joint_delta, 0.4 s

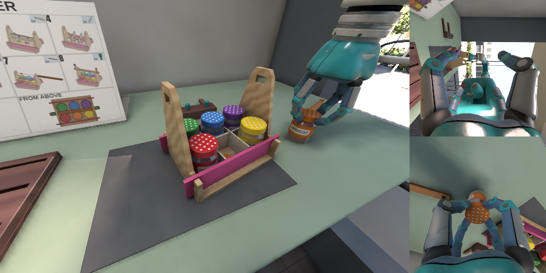R joints 52 90 -60 142 -99 76 164, 297 -332 46, 4 1 -100, 14 99 1, 35, tips 0 -24 121, 22 0 121, 0 25 121, -26 0 123. L joints 25 95 -42 111 12 57 -69, 387 291 214, 17 -98 0, 70 12 70, 91, tips 0 52 123, 52 0 123, 0 -52 123, -53 0 123. Torso joints 395. Base. Head -24 38. Camera 155 -34 182, 72 -32 -61, -40 -92 0

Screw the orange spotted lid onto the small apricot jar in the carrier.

R519496511490535517477485t500531480i459500467m498457467r544500465 L517476499536486442511501t500501500i500500500m500500500r500500500 B500500500
